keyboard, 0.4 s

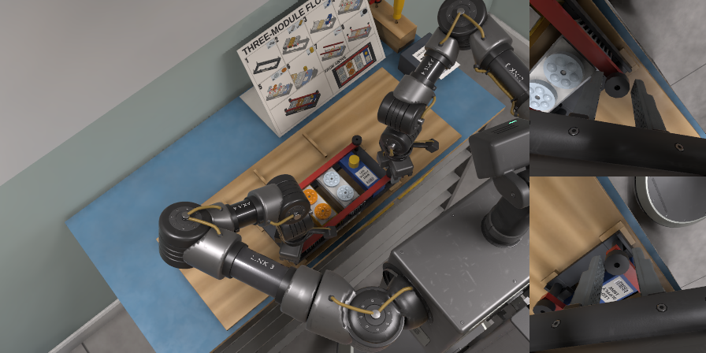R 215 1418 683, 0 100 0, 26 0 -96, 35. L -43 1418 476, -1 100 0, -25 0 -97, 35. Base. Camera 1499, -8 90 43, 100 9 0

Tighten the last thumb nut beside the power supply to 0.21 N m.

R> d1 q47 L> q47
